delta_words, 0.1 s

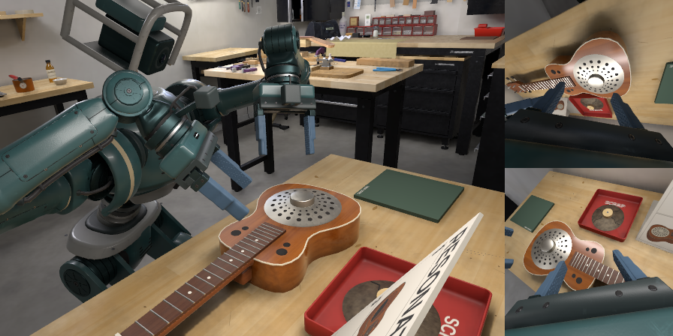R -35 253 485, 68 74 -2, -4 1 -100, 85. L 48 252 656, -1 89 -45, 95 15 28, 85. Base. Camera 410, -3 40 92, 100 7 0

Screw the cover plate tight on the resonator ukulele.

R right 0 L left 1 up 1 away 1 tipleft 1
